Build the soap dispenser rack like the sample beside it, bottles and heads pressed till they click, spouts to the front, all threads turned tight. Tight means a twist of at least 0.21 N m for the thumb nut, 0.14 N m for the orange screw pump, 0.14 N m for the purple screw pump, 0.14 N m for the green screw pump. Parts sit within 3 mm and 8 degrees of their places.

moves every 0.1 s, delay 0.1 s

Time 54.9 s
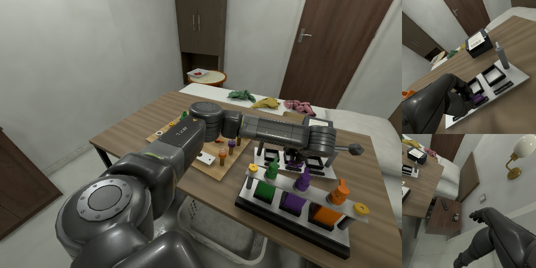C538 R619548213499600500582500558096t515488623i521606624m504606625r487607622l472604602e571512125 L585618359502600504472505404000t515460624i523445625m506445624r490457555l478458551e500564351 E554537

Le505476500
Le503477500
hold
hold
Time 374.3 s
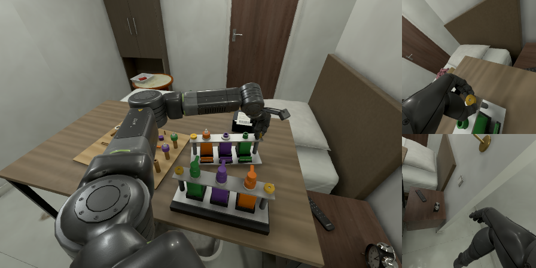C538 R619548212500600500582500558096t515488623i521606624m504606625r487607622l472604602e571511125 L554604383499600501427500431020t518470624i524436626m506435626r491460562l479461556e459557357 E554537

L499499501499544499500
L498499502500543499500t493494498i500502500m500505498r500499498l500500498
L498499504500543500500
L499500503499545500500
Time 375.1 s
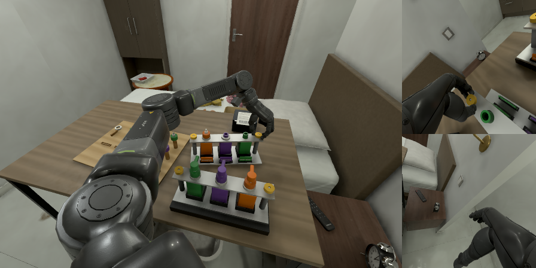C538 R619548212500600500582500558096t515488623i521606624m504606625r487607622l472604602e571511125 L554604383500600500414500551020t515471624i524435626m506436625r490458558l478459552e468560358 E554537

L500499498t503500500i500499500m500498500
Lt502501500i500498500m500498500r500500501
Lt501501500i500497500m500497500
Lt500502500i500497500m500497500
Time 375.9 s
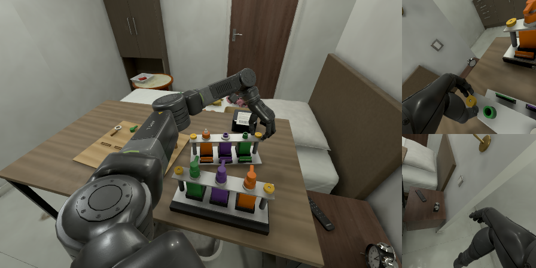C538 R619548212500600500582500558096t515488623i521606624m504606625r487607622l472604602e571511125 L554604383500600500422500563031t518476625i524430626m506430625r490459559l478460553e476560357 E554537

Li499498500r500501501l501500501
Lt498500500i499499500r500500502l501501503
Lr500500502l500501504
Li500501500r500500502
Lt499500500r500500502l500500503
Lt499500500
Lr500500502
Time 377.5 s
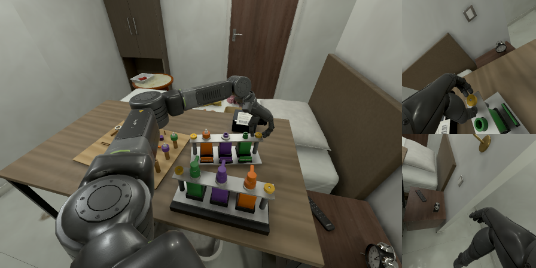C538 R619548212500600500582500558096t515488623i521606624m504606625r487607622l472604602e572511125 L555604384499600500400499498031t515476624i524430625m506430625r490460566l479461559e459558357 E554537

hold
Lt500498500i500501500m500502500l500500501
Lt500495500i500504500m500504500
Lm500504500
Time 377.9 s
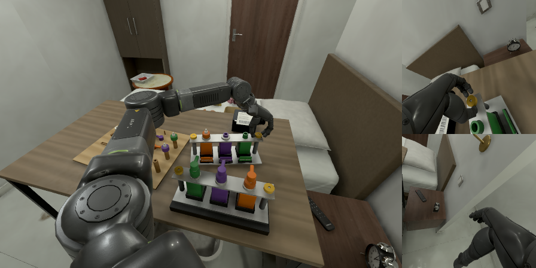C538 R619548212500600500582500558096t515488623i521606624m504606625r487607622l472604602e571511125 L555604383501600500401501486030t515475625i524431625m506431625r490460566l478461560e457557357 E554537

Lt500500499i500504500m500504500
Lt500500499i500504500m500504500
Lm500504500
Lt500501500i500504500m500505500
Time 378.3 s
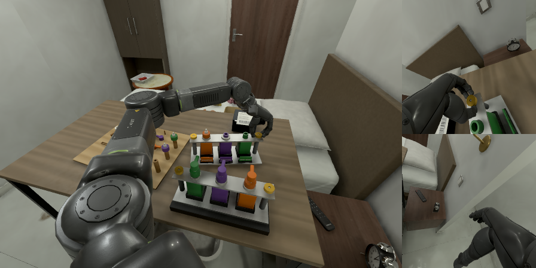C538 R619548212500600500582500558096t515488623i521606624m504606625r487607622l472604602e571511125 L555604383501600500401501487024t515475624i524436625m506437625r490460566l478461560e457557357 E554537

Li500504500m501500500
Lt500497500i500501500m500501500
Lt501485497i499504498m500506497r500500498l501499498
Lt502478494i499508497m499510496r500500497
Lt502480494l501500497
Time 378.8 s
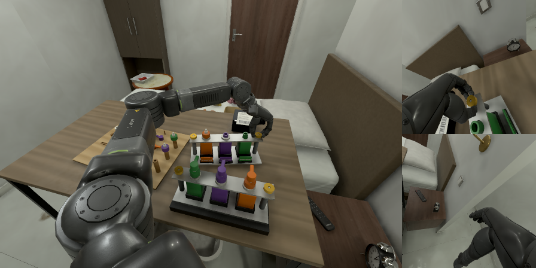C538 R619548212500600500582500558096t515488623i521606624m504606625r487607622l472604602e571511125 L555604383500600500401501487021t515474624i524438625m506438625r491460565l479461559e457557357 E554537

Li499509498m500511496r500500497l500500497
L500499500500507500500t501481495r500500497
L500499500500514500500i498509497l500500498
L500499499500518501500r499500497l501499498
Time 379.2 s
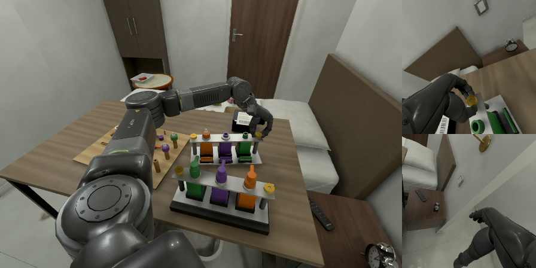C538 R619548212500600500582500558096t515488623i521606624m504606625r487607622l472604602e571511125 L555604384501600500400501493020t517473624i524438625m507439625r491460561l479460556e457558357 E554537

L500499499500519501500
L500499499500520500500t499478493i498511496m499511495r500499497l500499498
L500499498500520500500t498476492i498513496m499511495l500500498
L500499497500519500500t499473490i498515495m499511494r500499498l500500498
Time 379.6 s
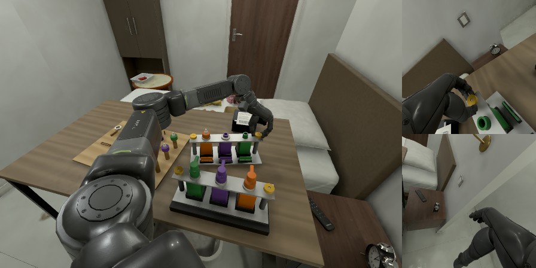C538 R619548212500600500582500558096t515488623i521606624m504606625r487607622l472604602e571511125 L555604384500600500402500519018t517472624i523437625m506441625r490459558l479459553e462559357 E554537

L499499497500519500500t499474490m499510495l500499498
L499499497499520500500r499499499
L499499497499520501500i498516494m500509496
L499499497500520501500
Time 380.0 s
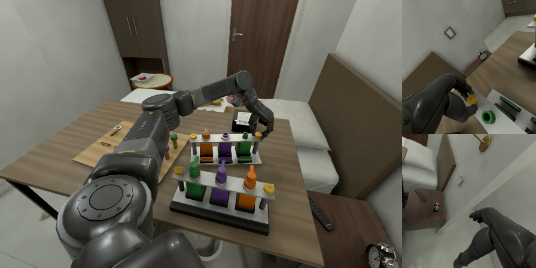C538 R619548212500600500582500558096t515488623i521606624m504606625r487607622l472604602e571511125 L555604384501600500410501544017t518471624i523436626m505443624r490458556l478458551e468560357 E554537

L499499497501520501500t497480493i499514495m500506497r500499500e521496499
L499499497500514500500t498492498i500506499m500502499
Lt498500500i500500501m500499500r500501500
L498499497t498501500i500499500m500498500r500501500
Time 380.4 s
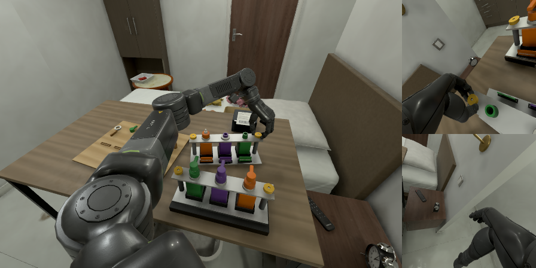C538 R619548212500600500582500558096t515488623i521606624m504606625r487607622l472604602e571511125 L555604384501600500422501562018t520472624i524435626m505443624r490458556l478458551e475560357 E554537

Lt498501500i500498500m500498500
Lt499501500m500498500
Lt499504500i500495500m500493500r500500501l500500501
Lt497506499i500493499m501488500r500501502l500501504
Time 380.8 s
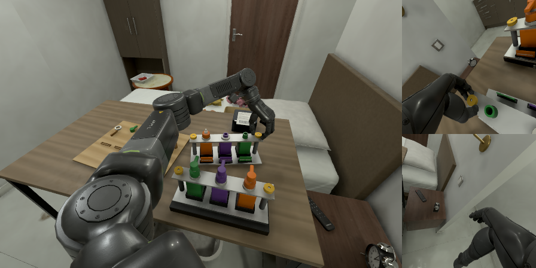C538 R619548212500600500582500558096t515488623i521606624m504606625r487607622l472604602e571511125 L555604383501600500422501563023t519474624i523433626m505440624r490459556l478458551e476560357 E554537

Lt497505500m501487500r500501506l500501503
Lt497501500i500498499m501494500r500501504l501502505
Li500501500m501499501r500500503l500501503
Lt499498500r500500502l500500503
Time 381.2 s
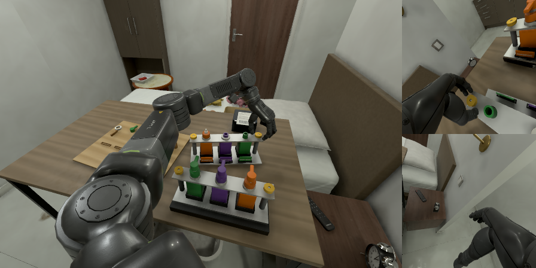C538 R619548212500600500582500558096t515488623i521606624m504606625r487607622l472604602e571511125 L555604383500600500422501563037t516479624i523428625m506427624r490460561l478460556e476560357 E554537

Lr500500502l500500502
Lr500500502
Lr500500502l501500501
Lr500500502l501500501
Lr500500502
L500499499500497500500
L499499500501480501500
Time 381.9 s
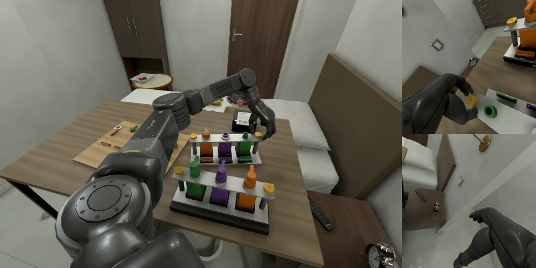C538 R619548212500600500582500558096t515488623i521606624m504606625r487607622l472604602e571511125 L555604383500600500422501563034t515478624i523429625m507428625r490460566l479460559e476560357 E554537

L499499500501462501500
L498499500500453500500
L499499499500452499500
L500499499500454499500
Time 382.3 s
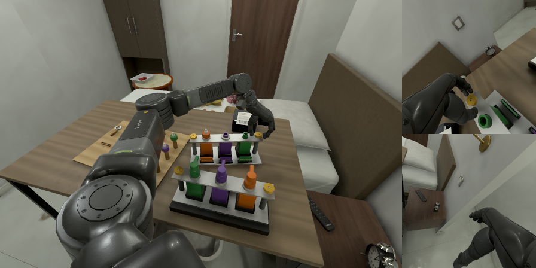C538 R619548212500600500582500558096t515488623i521606624m504606625r487607622l472604602e571511125 L554604384499600500401499516034t515478624i523429625m507428625r490460566l479460559e464559358 E554537

L501499498500456499500e484490499
L501499499500467499500
L501499500500483499500
hold
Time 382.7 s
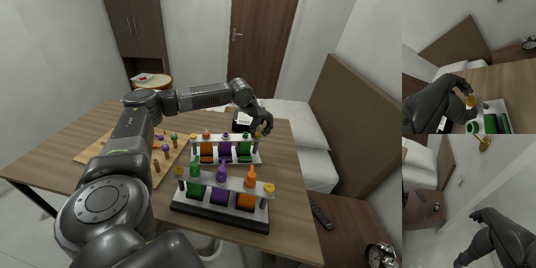C538 R619548212500600500582500558096t515488623i521606624m504606625r487607622l472604602e571511125 L554603383500600501407500464034t515478624i523429625m507428625r490460566l479460559e456556357 E554537

Lm500501500
L500499500t500496500i500504500m500505500
hold
Lt500496500i500504500m500505500
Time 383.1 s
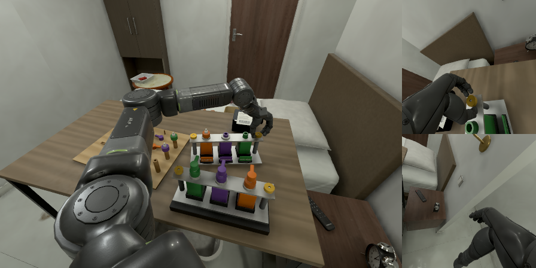C538 R619548212500600500582500558096t515488623i521606624m504606625r487607622l472604602e571511125 L555603383500600500407500463030t515476624i523431625m507431625r490460566l479460559e456556357 E554537

Lt500497500i500504500m500505500
Lt500501500i500504500m500505500
Li500504500m500505500
Li500505500m500501500
Lt500495499i500502499m500503498
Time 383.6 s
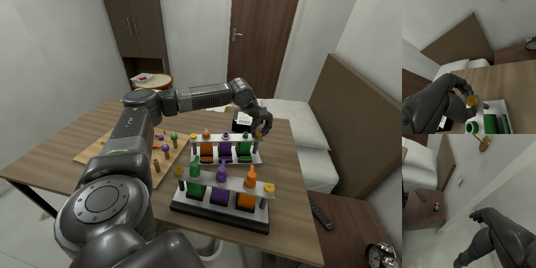C538 R619548212500600500582500558096t515488623i521606624m504606625r487607622l472604602e571511125 L555603383500600500407500463024t515475624i524436625m507437626r490460566l479460559e456556357 E554537

Lt501488497i499504498m499506497r500500498l500500498
Lt501485497i499505498m499507497r500500497
L500499499500505500500t501484496i499507498m499508497r500500497l501500497
L500499499500512500500t502482495i499509497m500508497r500500497
L500499500500517500500r500500497l501500498
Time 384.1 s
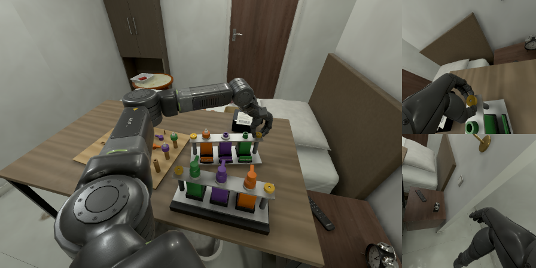C538 R619548212500600500582500558096t515488623i521606624m504606625r487607622l472604602e571511125 L555603383500600500406500465020t515472624i523437625m506439625r490460563l479460557e456556357 E554537

L500499499500519500500t501482495i499511497m500509497r500500497l500500498
L500499499500520500500t499481494r500500497l500500498
L500499499500520500500t498478493i498512496m500510496l500500498
L501499498500520500500t497476491i497514495m500511495r500499497l500499498
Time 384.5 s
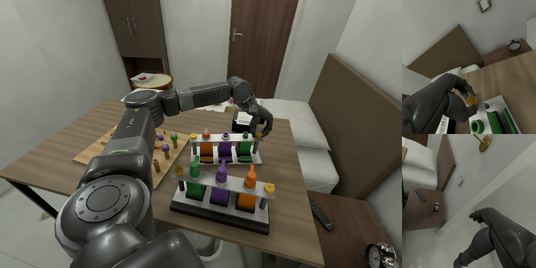C538 R619548212500600500582500558096t515488623i521606624m504606625r487607622l472604602e571511125 L554603383500600500401500489018t519472624i524437625m506440625r490460560l479460554e457557357 E554537

L501499498500520500500t496474491l500499498
L500499498500519500500t495474491
L500499498500519500500t494475491r499499499l500499499
L500499498500520501500
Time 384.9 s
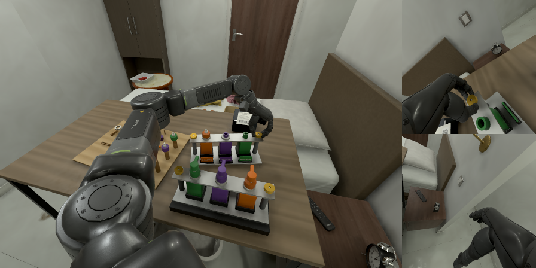C538 R619548212500600500582500558096t515488623i521606624m504606625r487607622l472604602e571511125 L555603384501600500401500516017t521471624i524437625m505441625r490460557l479459552e462559357 E554537

L500499498500520501500t495476491e519500501
L500499498500516500500t496488497i499507498m500505498
Lt499500500i501500500m500499500r501500500
Lt498501500i500499500m500498500
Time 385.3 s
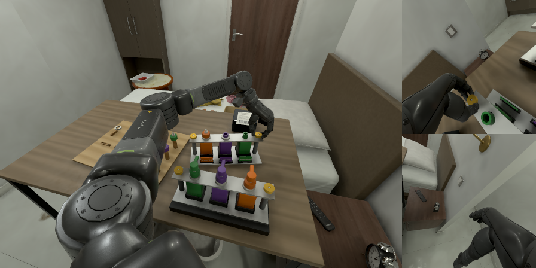C538 R619548212500600500582500558096t515488623i521606624m504606625r487607622l472604602e571511125 L555603384500600500408500540017t523471624i523437625m505442624r490459557l478458551e468559357 E554537

Lt498501500i500498500m500498500
Lt498501500i500497500m500498500l500501500
Lt499503500i500496500m500497500
Lt496506500i500494500m501490500r499501502l500501503
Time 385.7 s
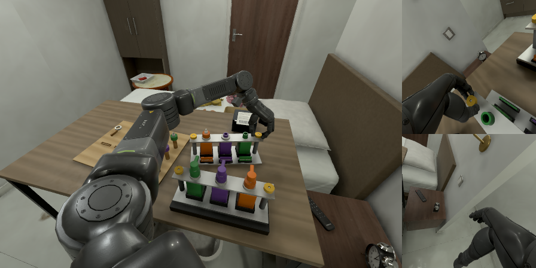C538 R619548212500600500582500558096t515488623i521606624m504606625r487607622l472604602e571511125 L555603383500600500409500542022t522474624i524435625m505438625r491459557l478459551e468559358 E554537

Lt495505500r499501506
Lt495502500m501494500l500501503
Lr500500503l501501505
Lr500500502
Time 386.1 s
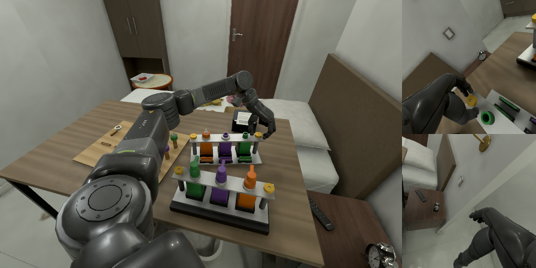C538 R619548212500600500582500558096t515488623i521606624m504606625r487607622l472604602e571511125 L555603383500600500409500542035t517479624i524429625m506429625r490460562l478460554e468559358 E554537

Lt499499500r500500502l501500504
Lr500500502l500500502
Lr500500502
Lr500500502
L500499500500496500500
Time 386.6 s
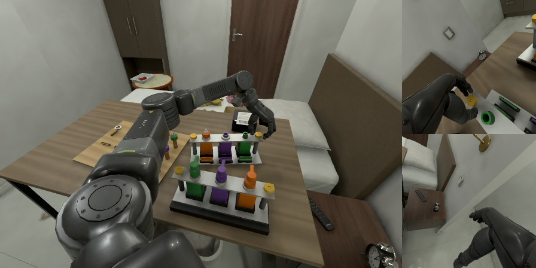C538 R619548212500600500582500558096t515488623i521606624m504606625r487607622l472604602e571511125 L555603383500600500409500542034t515478624i524429625m506429625r490460565l479461559e468559358 E554537

L500499500500480500500
L499500500500464501500
L498499499500458500500
L499499499500460499500e477489498
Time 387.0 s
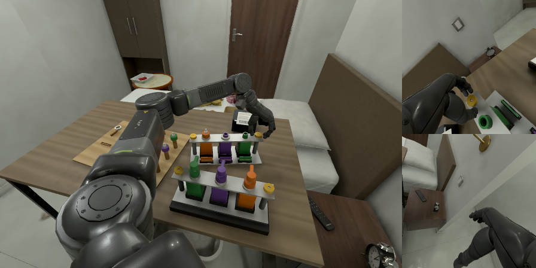C538 R619548212500600500582500558096t515488623i521606624m504606625r487607622l472604602e571511125 L554604384499600500402499518034t515478624i524429625m506429625r490460566l478461560e462559357 E554537

L501499499500474499500
L501499499500489499500
hold
Lt500497500i500502500m500502500
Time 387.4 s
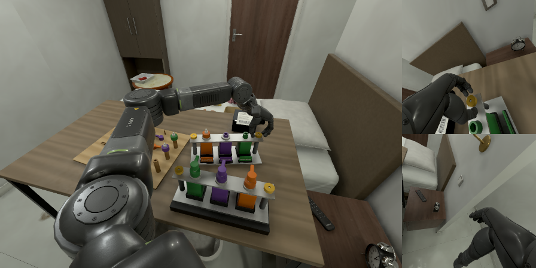C538 R619548212500600500582500558096t515488623i521606624m504606625r487607622l472604602e571511125 L555603383500600501402501480034t515478624i524429625m506429625r490460566l478461560e457556357 E554537

L500499500t500495500i500504500m500504500
Li500504500m500504500
Lt500496500i500504500m500504500
Lt500501500i500505500m500504500
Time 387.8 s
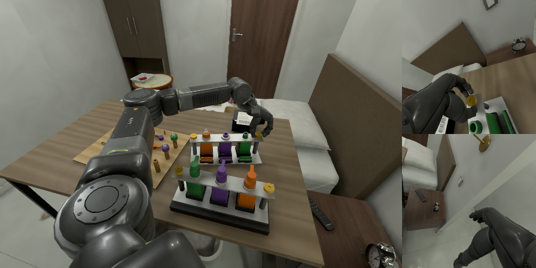C538 R619548212500600500582500558096t515488623i521606624m504606625r487607622l472604602e571511125 L555603383501600500402501480027t515474624i524432625m506432625r490460566l478461560e456556357 E554537

Lm500504500
Li500505500m500504500
Li499500500m500504500
Li500499500m500504500
Lm500502500
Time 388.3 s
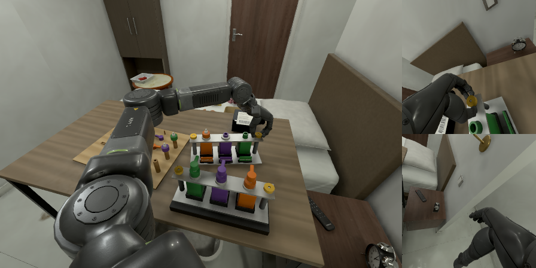C538 R619548212500600500582500558096t515488623i521606624m504606625r487607622l472604602e571511125 L555603383501600500402501480023t515475624i524437626m506437625r490460566l478461560e456556357 E554537

Lt501489498i500506499m500504498r500500499l500500499
Lt502482496i499510498m500507497r500500497l501500497
L500500500500501500500t501487497i499507498m500505497
L500499500500507500500t501485496i498508497m500507497r500500497l501499497
L500499499500514501500t502482495i498509497m500508497r500500497l501500498
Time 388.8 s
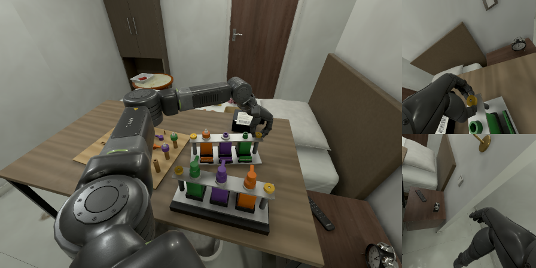C538 R619548212500600500582500558096t515488623i521606624m504606625r487607622l472604602e571511125 L555603383501600500402501480020t515473624i524438626m506439625r490460564l479461557e456556357 E554537

L500499499500519501500t502481494i498510496m500508496l500500498
L500499499500520500500t501480494i499512496m500509496r500500497l500500498
L500499499499519500500t499478493i498513496m499509496l500500498
L500499498500519500500t498475491i498515495m499510496r500499497l500499498
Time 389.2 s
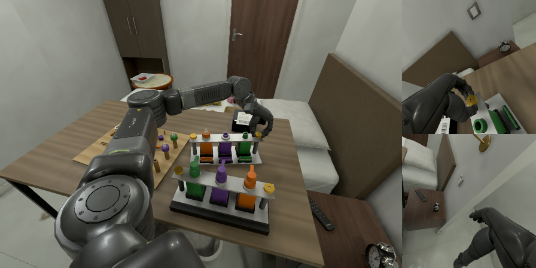C538 R619548212500600500582500558096t515488623i521606624m504606625r487607622l472604602e571511125 L555603383500600500400500503019t518472624i523437625m506440624r490460560l479460555e459557357 E554537

L500499498500520500500t497474490i498516494l500499498
L500499499500520500500t496475491r500499498l500499498
L500499498500520500500t494476491r500499499
L500499498500519500500
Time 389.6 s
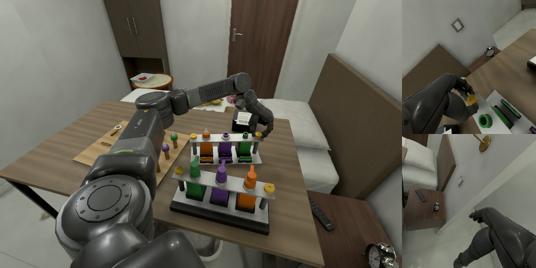C538 R619548212500600500582500558096t515488623i521606624m504606625r487607622l472604602e571511125 L555604384500600500405500530016t522471624i525437625m505442624r490459558l478459552e465559357 E554537

L500499498500520500500t491476491r500499499l500499499
L499499498500519500500t494482494i497512496m501506497
L499499497500513500500t497494498i499504499m500501499
L499499497500506501500t499500500i501500500m500498500r500501501l500501501
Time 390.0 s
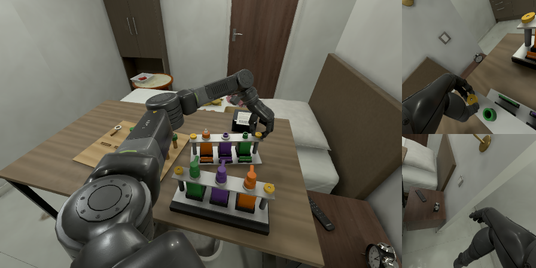C538 R619548212500600500582500558096t515488623i521606624m504606625r487607622l472604602e571511125 L555604384501600500415501553016t523471624i525437625m504443624r490458556l478458551e472560357 E554537

Lt497501500i501499500m500497501
Lt497502500i500499500m500496501
Lt498502500i500498500m500498500
Lt498505500i500494500m500493500r500500501l501500501
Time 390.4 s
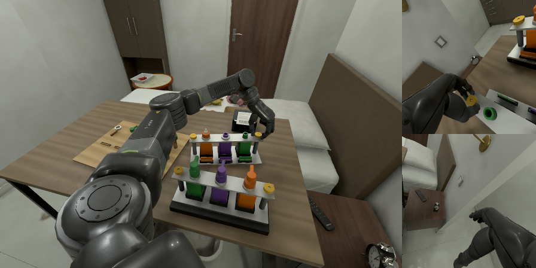C538 R619548212500600500582500558096t515488623i521606624m504606625r487607622l472604602e571511125 L555603383500600500418500558021t523473624i525436625m504440625r490459557l478459552e474560357 E554537

Lt495506500i499494500m501489500r500500504
Lt494503500m502490500r500501504l501501505
Li499497500m502496500r500500506
Lt497499501i499498500l500501503
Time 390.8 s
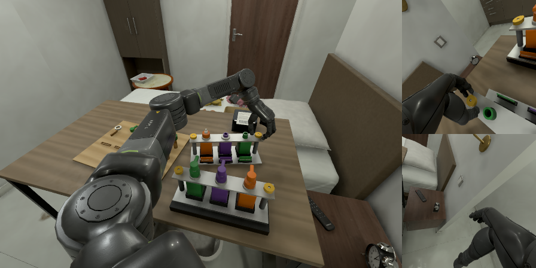C538 R619548212500600500582500558096t515488623i521606624m504606625r487607622l472604602e571511125 L555604383500600500418500558034t519478624i524430625m505429625r491460561l479460554e474560357 E554537

Li499499500r499499503l500500502
Lm500500501r499500502l500500502
Lt499500500i500501500
hold
Lt498500499l500500501
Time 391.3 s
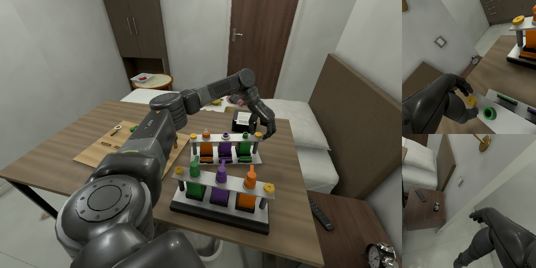C538 R619548212500600500582500558096t515488623i521606624m504606625r487607622l472604602e571511125 L555603383500600500418500558034t516478625i523429625m506429626r490460566l479460559e474560357 E554537

L500499500500489500500
L500499500500469500500t499500500e468495501
L499499500501455500500
L498499499500453499500t501500500
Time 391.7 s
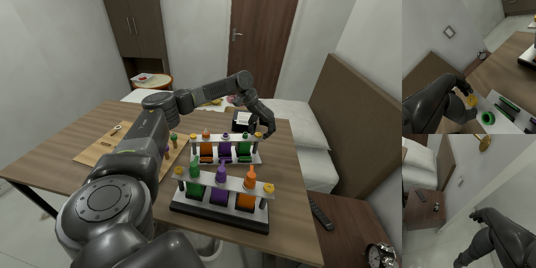C538 R619548212499600500582501558096t515488623i521606624m504606625r487607622l472604602e571511125 L554603383499600500406499533034t514478624i523429625m506429626r490460566l478460559e468559358 E554537

L499499499500459499500t501500500
L501499499500475499500
L502499499500490499500
hold
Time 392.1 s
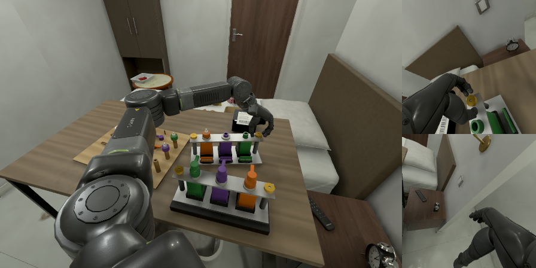C538 R619548212500600500582500558096t515488623i521606624m504606625r487607622l472604602e571511125 L555603383500600500401500487034t515478624i523429625m506429626r490460566l478460559e457556357 E554537

Lt500497500i500503500m500504500
Lt500495500i500505500m500506500
Li500505500m500506500
L500499500t500496500i500505500m500506500
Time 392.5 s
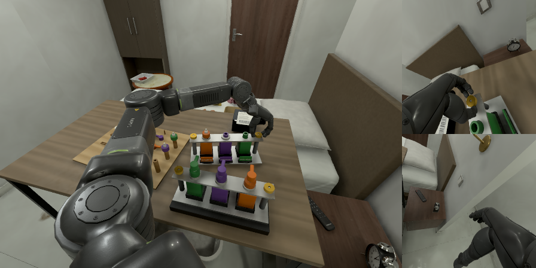C538 R619548212500600500582500558096t515488623i521606624m504606625r487607622l472604602e571511125 L555603383501600500401501486027t515475624i523433625m506433626r490460566l478460559e457556357 E554537

Lt500501500i500505500m500506500
Li500505500m500506500
Lt500498500i500501500m500501500
Lt501486497i499505498m500505497r500500499l501500499
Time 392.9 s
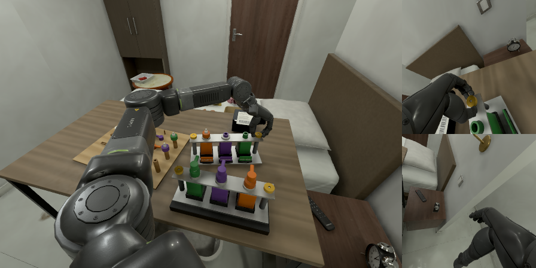C538 R619548212500600500582500558096t515488623i521606624m504606625r487607622l472604602e571511125 L555603383501600500401501486023t515476625i524437626m506439626r490460566l478460559e457556357 E554537

Lt502476493i499510496m499510495r500500497l501500497
Lt503471489i498513495m499513493
L500499500500502500500t503472490i498513495r500500497l501500498
L500499499500508500500i498514495m500513494r500500497l501500498
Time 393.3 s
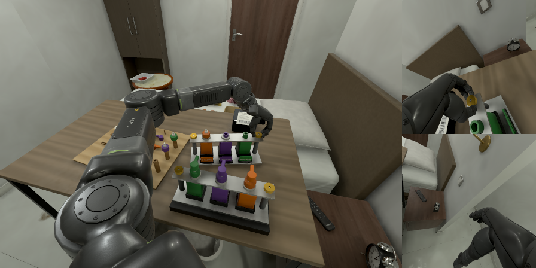C538 R619548212500600500582500558096t515488623i521606624m504606625r487607622l472604602e571511125 L555603383500600500401500487018t515472624i524438625m506440625r490460563l479460557e457557357 E554537

L500499499500515500500i498515495l500500498
L500499499500519500500r500500497l500500498
L500499499500520500500
L500499498500519500500t499473490r500499497l500499498
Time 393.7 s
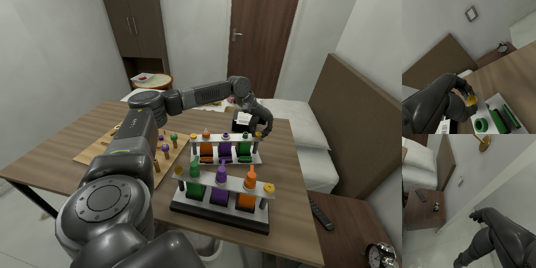C538 R619548212500600500582500558096t515488623i521606624m504606625r487607622l472604602e571511125 L554603383501600500400500507018t518472624i524437625m506441625r490460560l479460554e459557357 E554537

L500499498500519500500e516499502
L500499498500520501500t496473490m500510495r500499498l500499498
L500499498500520501500
L499499497500520500500t493473490i497516494m500509496r500499499l500499499
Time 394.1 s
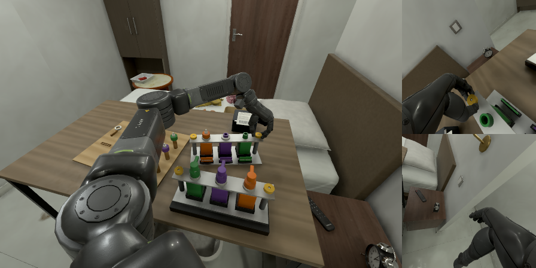C538 R619548212500600500582500558096t515488623i521606624m504606625r487607622l472604602e571511125 L555604384500600500406500533017t522471624i525437625m506442624r490459557l478459552e465558357 E554537

L499499497500520500500
L499499497500520500500t490474490i497517494r500499499
L499499496500519501500t494482494i498512496m500505498
L499499496500513501500t496495499i499504499m500501500
